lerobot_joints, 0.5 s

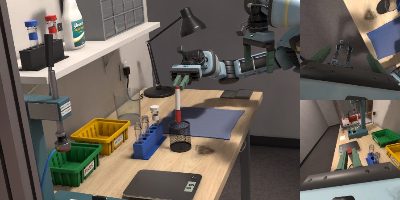R joints 79 51 -37 100 -96 43 -11, 642 -222 238, 70 67 -26, 69 -72 -1, 15. L joints 151 5 -95 78 127 -97 74, 431 -30 316, 0 0 -100, 0 -100 0, 110. Torso joints 433. Camera 1311 1152 702, -35 -88 -32, -91 40 -8
{"right_j1.pos": 79.4, "right_j2.pos": 50.8, "right_j3.pos": -37.2, "right_j4.pos": 100.5, "right_j5.pos": -96.2, "right_j6.pos": 42.8, "right_j7.pos": -10.5, "right_grip.pos": 14, "left_j1.pos": 151.3, "left_j2.pos": 5.4, "left_j3.pos": -94.6, "left_j4.pos": 78.2, "left_j5.pos": 126.9, "left_j6.pos": -96.8, "left_j7.pos": 73.5, "left_grip.pos": 100, "t1.pos": 433.2}

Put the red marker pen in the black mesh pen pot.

{"right_j1.pos": 68.6, "right_j2.pos": 51.4, "right_j3.pos": -37.3, "right_j4.pos": 100.4, "right_j5.pos": -94.8, "right_j6.pos": 34.6, "right_j7.pos": -18.7, "right_grip.pos": 0, "left_j1.pos": 151.3, "left_j2.pos": 5.4, "left_j3.pos": -94.6, "left_j4.pos": 78.2, "left_j5.pos": 126.9, "left_j6.pos": -96.8, "left_j7.pos": 73.5, "left_grip.pos": 100, "t1.pos": 433.1}
